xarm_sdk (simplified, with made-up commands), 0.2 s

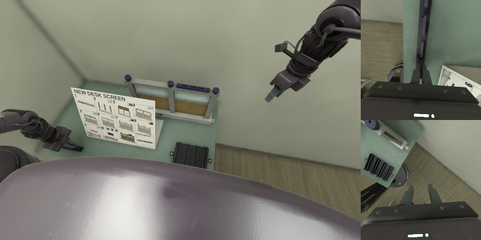R 508 -269 358, 0 -1 -100, 65 -76 0, 38. L 235 625 64, -1 0 -100, 100 0 -1, 5. Base. Camera 119 15 771, 47 9 -88, 19 -98 0
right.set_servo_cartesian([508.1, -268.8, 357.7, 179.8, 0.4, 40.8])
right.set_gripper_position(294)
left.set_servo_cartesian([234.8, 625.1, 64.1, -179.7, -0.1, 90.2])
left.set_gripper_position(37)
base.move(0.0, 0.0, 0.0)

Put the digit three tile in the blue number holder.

right.set_servo_cartesian([507.9, -269.4, 357.7, 179.8, 0.3, 40.8])
left.set_servo_cartesian([243.2, 598.9, 94.2, -180.0, -0.2, 90.2])
left.set_gripper_position(0)
base.move(0.1, 0.1, 0.0)
